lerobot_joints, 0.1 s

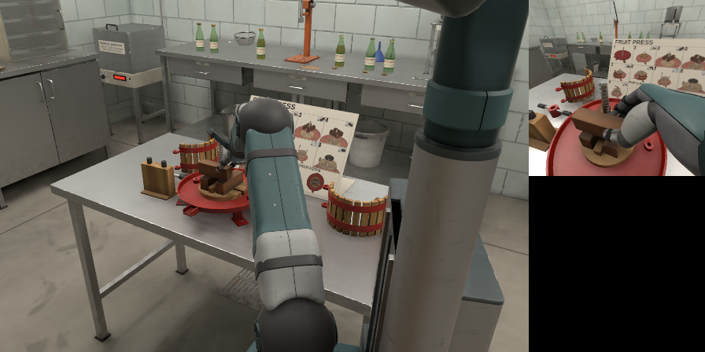R joints 68 44 79 3 56, 385 -694 152, 63 -22 -75, -32 -95 1, 24, tips 15 26 124, 21 64 126, 4 65 125. Torso joints 518. Base. Camera 6 461 716, 19 -88 -44, -98 -22 1
{"j1.pos": 67.6, "j2.pos": 44.1, "j3.pos": 79.1, "j4.pos": 3.0, "j5.pos": 55.6, "grip.pos": 25, "thumb_x.pos": 15.2, "thumb_y.pos": 25.6, "thumb_z.pos": 124.0, "index_x.pos": 21.0, "index_y.pos": 64.3, "index_z.pos": 125.6, "middle_x.pos": 4.1, "middle_y.pos": 65.0, "middle_z.pos": 124.9, "t1.pos": 518.5, "forward.pos": 0.0, "left.pos": 0.0, "turn_left.pos": 0.0}

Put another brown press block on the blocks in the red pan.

{"j1.pos": 67.7, "j2.pos": 44.9, "j3.pos": 79.1, "j4.pos": 2.2, "j5.pos": 55.5, "grip.pos": 10, "thumb_x.pos": 18.5, "thumb_y.pos": 51.2, "thumb_z.pos": 115.2, "index_x.pos": 20.1, "index_y.pos": 46.2, "index_z.pos": 119.2, "middle_x.pos": 4.9, "middle_y.pos": 57.0, "middle_z.pos": 122.0, "t1.pos": 518.5, "forward.pos": -0.2, "left.pos": 0.0, "turn_left.pos": 0.0}
